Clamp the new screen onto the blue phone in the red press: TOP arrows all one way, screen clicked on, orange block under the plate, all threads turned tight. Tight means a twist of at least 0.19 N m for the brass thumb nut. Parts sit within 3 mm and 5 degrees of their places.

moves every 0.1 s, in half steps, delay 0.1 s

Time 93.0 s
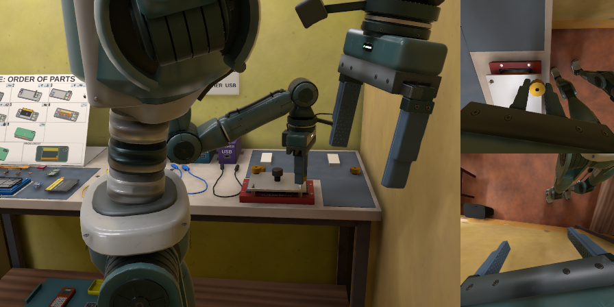C518 R533539367483599498478498598110e492450325 L539607515500600499464499407027e469578509

hold
L500504500
L500508500
L500510500
L500508500
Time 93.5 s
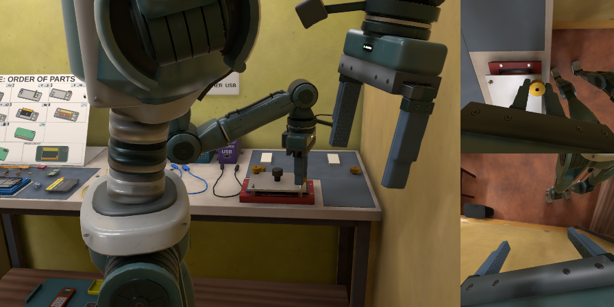C518 R533539367483599498478498598110e492450325 L539608515501600499464499407027e469578509

L500508500
L500508500
L500506500
L500504500500508500500
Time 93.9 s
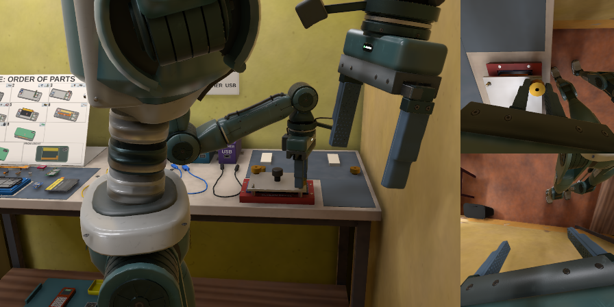C518 R533539367483599498478498598110e492450325 L539610515500600499464499407027e468578509

L500502500500550500500
L500502500500594500500e492484568
L500502500500618500500
L500502500500624500500
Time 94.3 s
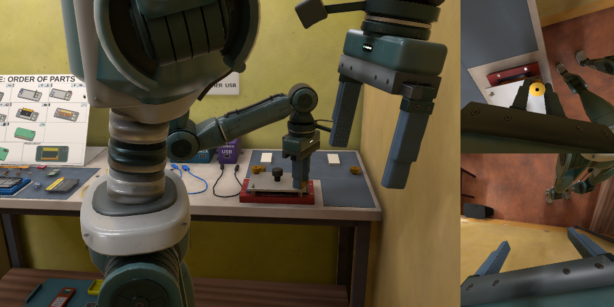C518 R533539367483599498478498598110e492450325 L539610515500600499435500424027e468576515

L500502500500624500500
L500502500500624500500
L500502500500624500500e507460570
L500502500500624500500
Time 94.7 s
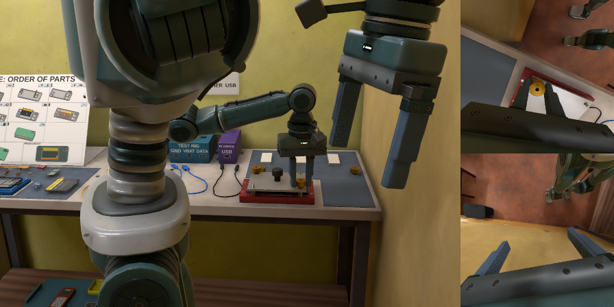C518 R533539367483599498478498598110e492450325 L539610515500600499400500503027e468570531

L500502500500624500500
L500502500500624500500
L500502500500624500500
L500502500500624500500
